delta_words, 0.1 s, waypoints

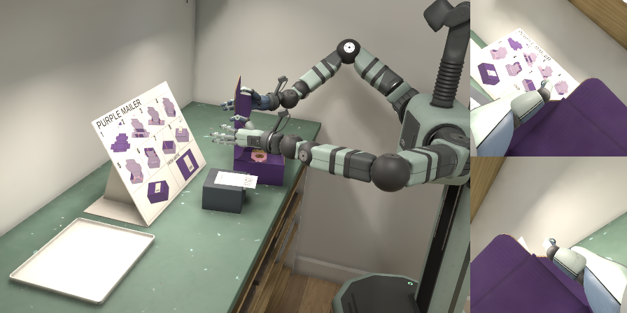R 59 518 1580, -47 -2 -88, -88 13 46, 22, tips 50 71 63, 18 88 105, 3 124 91, -15 122 82. L 43 517 1379, -32 -2 95, 94 -12 32, 22, tips 52 -72 60, 17 -89 104, 3 -123 91, -15 -122 82. Base. Camera 699, 3 41 91, 100 -7 0

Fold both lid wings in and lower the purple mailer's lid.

R right 2 near 13 tipnear 2 cw 9 close 1t500500500i500501500m500499500r500499500 L right 6 up 1 away 14 tipaway 1 ccw 9 open 1t500500501i500500500r500500501 B500500500
